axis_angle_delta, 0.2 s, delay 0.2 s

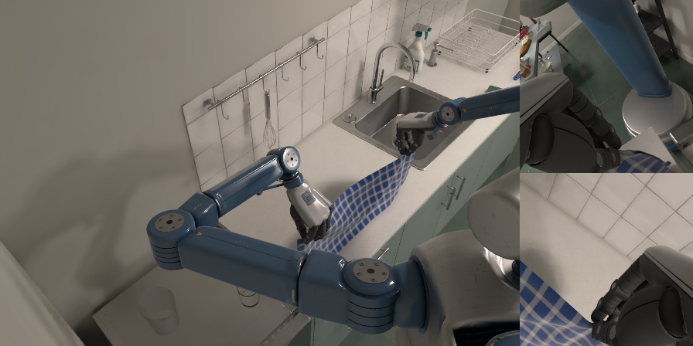R 880 -52 237, 1 1 -100, 74 68 2, 0, tips 21 56 177, 31 74 179, 6 71 178, -17 70 173, -39 73 155. L 494 348 238, 1 1 -100, 72 69 1, 0, tips 20 -56 177, 31 -74 179, 5 -71 178, -18 -70 172, -39 -73 155. Camera -367 419 1425, 70 5 -72, 1 -100 -6

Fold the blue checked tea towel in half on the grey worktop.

right position: -4.8 -5.0 1.7; rotation: -0.08 0.91 0.40 1.3; gripper: 0.0; thumb: 0.2 1.8 -0.6; index: -0.2 -1.1 -0.4; middle: 0.0 -0.5 -0.2; ring: 0.0 0.1 0.0; little: 0.0 0.0 0.0
left position: -5.3 -5.3 1.5; rotation: -0.57 0.82 0.09 0.7; thumb: 0.3 -1.9 -0.6; index: -0.1 1.0 -0.4; middle: 0.1 0.4 -0.2; ring: 0.0 0.0 0.0; little: 0.0 0.0 0.0
